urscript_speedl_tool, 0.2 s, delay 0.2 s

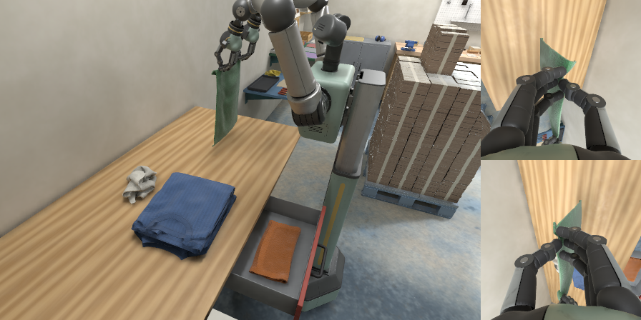R 14 323 1392, -33 93 15, 87 36 -34, 1, tips 0 -7 144, 23 2 144, 0 12 148, -23 3 144. L -65 324 1207, -33 94 13, -87 -35 35, 0, tips 0 5 143, 23 -1 144, 0 -13 148, -23 0 144. Base. Camera 1635, 2 55 83, 100 -3 0

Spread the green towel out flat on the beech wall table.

speedl(in_tool([0.003, -0.166, 0.074, 0.09, 0.02, -0.01]), a=5) # right
rq_move(255) # right
set_thumb([0.000, 0.000, 0.000]) # right
set_index([0.000, 0.000, 0.000]) # right
set_middle([0.000, 0.000, 0.000]) # right
set_ring([0.000, 0.000, 0.000]) # right
speedl(in_tool([-0.006, 0.165, 0.072, -0.09, 0.00, 0.00]), a=5) # left
rq_move(255) # left
set_thumb([0.000, 0.000, 0.000]) # left
set_index([0.000, 0.000, 0.000]) # left
set_middle([0.000, 0.000, 0.000]) # left
set_ring([0.000, 0.000, 0.000]) # left
set_base([0.000, 0.000, 0.00])
